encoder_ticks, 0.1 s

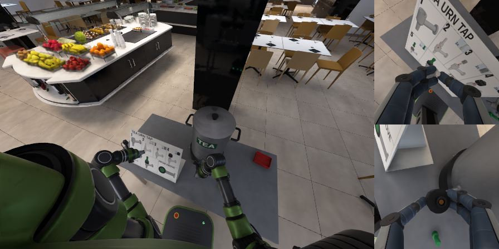R joints -27 -7 109 28 -103 45, 411 3 168, 41 21 -89, 88 -36 32, 37, tips 0 -27 144, 12 27 146, -12 27 146. L joints 52 -17 131 57 -103 80, 368 381 279, 43 8 -90, 49 -85 16, 0, tips 0 10 145, 12 -9 147, -12 -4 145. Torso joints 771. Base. Camera 106 17 991, 61 13 -78, 22 -98 0
1744,1971,3283,2369,875,2558,37,0,-27,144,12,27,146,-12,27,146,2643,1858,3537,2691,871,2963,0,0,10,145,12,-9,147,-12,-4,145,771,0,0,2048

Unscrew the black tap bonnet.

1768,1996,3259,2360,784,2396,22,0,3,132,12,2,138,-12,1,138,2644,1857,3538,2692,870,2963,0,0,6,143,12,-1,144,-12,-3,145,771,0,0,2048
